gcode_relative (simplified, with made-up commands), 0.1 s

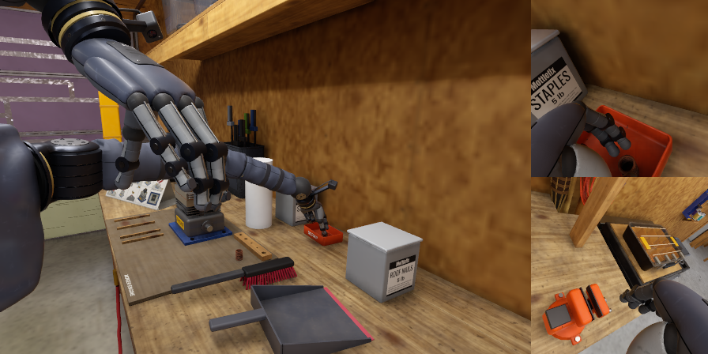R 435 73 404, 0 0 -100, 100 0 0, 96, tips 15 -12 123, 21 106 124, 4 106 125, -13 107 122, -28 104 102. L 433 870 49, 36 8 -93, 22 -98 0, 24, tips 15 -27 124, 24 -66 125, 6 -67 125, -10 -43 56, -22 -42 51. Base. Camera 639 -158 482, -38 90 -23, 92 39 1

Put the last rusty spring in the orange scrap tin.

T2 G91 G1 X-5.9 Y-7.6 Z7.8 A0.1 B1.2 C0.1 S27.8
T2 M100 (ring) 0.0 -0.7 3.4
T2 M100 (little) -1.1 -1.7 1.2
